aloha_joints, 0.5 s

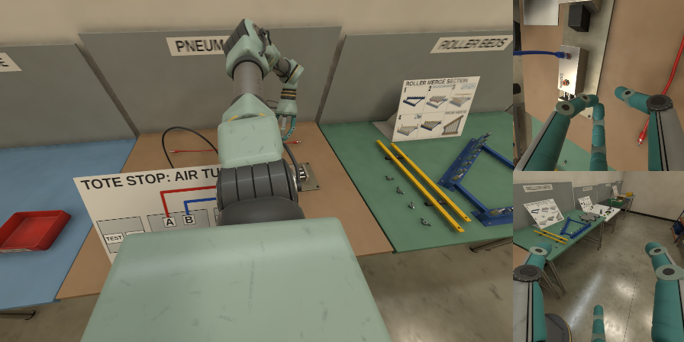R joints 101 114 -55 137 -78 62 -77, 318 -361 447, 83 43 -35, 28 -87 -40, 142, tips 0 -82 147, 71 41 147, -71 41 147. L joints 8 107 -52 68 -69 100 53, 190 653 123, -12 -44 -89, -67 70 -26, 19, tips 0 36 147, 7 -4 147, -8 -4 147. Torso joints 398. Base. Head 85 49. Camera 29 79 579, 6 65 -76, 100 -9 0
[0.131, 1.867, -0.904, 1.181, -1.211, 1.753, 0.928, 0.13, 0.000, 0.036, 0.147, 0.007, -0.004, 0.147, -0.008, -0.004, 0.147, 1.755, 1.983, -0.953, 2.386, -1.365, 1.080, -1.340, 1.00, 0.000, -0.082, 0.147, 0.071, 0.041, 0.147, -0.071, 0.041, 0.147, 0.398, 0.000, 0.000, 0.000, 1.483, 0.856]

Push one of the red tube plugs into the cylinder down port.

[0.458, 1.929, -1.214, 1.322, -1.050, 1.151, 0.780, 0.13, 0.000, 0.036, 0.146, 0.006, -0.004, 0.147, -0.007, -0.004, 0.147, 1.754, 1.982, -0.953, 2.385, -1.366, 1.080, -1.340, 1.00, 0.000, -0.082, 0.147, 0.071, 0.041, 0.147, -0.071, 0.041, 0.147, 0.398, 0.000, 0.000, 0.000, 1.483, 0.856]
